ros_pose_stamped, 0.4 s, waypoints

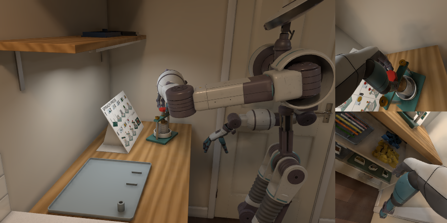R 231 -386 752, -9 -6 -99, 99 -14 -8, 119, tips 21 -14 152, 30 130 154, 6 130 155. L 592 -311 1064, 1 0 -100, -50 87 0, 41, tips 27 -27 153, 29 -87 154, 5 -90 154. Base. Camera 454 1233 1555, 7 -95 -31, -100 -8 3
right_pose: {position: {x: 0.2313, y: -0.3855, z: 0.7523}, orientation: {x: -0.754, y: -0.654, z: 0.055, w: 0.008}}
right_gripper: {position: 0.1190}
right_thumb: {thumb_x: 0.0214, thumb_y: -0.0136, thumb_z: 0.1519}
right_index: {index_x: 0.0299, index_y: 0.1296, index_z: 0.1536}
right_middle: {middle_x: 0.0058, middle_y: 0.1303, middle_z: 0.1545}
left_pose: {position: {x: 0.5924, y: -0.3113, z: 1.0638}, orientation: {x: -0.257, y: 0.966, z: -0.002, w: 0.003}}
left_gripper: {position: 0.0408}
left_thumb: {thumb_x: 0.0265, thumb_y: -0.0271, thumb_z: 0.1533}
left_index: {index_x: 0.0294, index_y: -0.0871, index_z: 0.1539}
left_middle: {middle_x: 0.0054, middle_y: -0.0896, middle_z: 0.1543}
base: {forward: 0.0000, left: 0.0000, turn_left: 0.000}

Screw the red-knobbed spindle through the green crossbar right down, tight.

right_pose: {position: {x: 0.2318, y: -0.3852, z: 0.7523}, orientation: {x: -0.754, y: -0.654, z: 0.056, w: 0.008}}
right_thumb: {thumb_x: 0.0212, thumb_y: -0.0135, thumb_z: 0.1519}
right_index: {index_x: 0.0300, index_y: 0.1295, index_z: 0.1536}
right_middle: {middle_x: 0.0057, middle_y: 0.1302, middle_z: 0.1545}
left_pose: {position: {x: 0.5939, y: -0.3091, z: 1.0641}, orientation: {x: -0.158, y: 0.987, z: -0.002, w: 0.004}}
left_gripper: {position: 0.0249}
left_thumb: {thumb_x: 0.0156, thumb_y: -0.0417, thumb_z: 0.1494}
left_index: {index_x: 0.0291, index_y: -0.0791, index_z: 0.1523}
left_middle: {middle_x: 0.0065, middle_y: -0.0827, middle_z: 0.1523}
base: {forward: 0.0000, left: 0.0001, turn_left: 0.000}
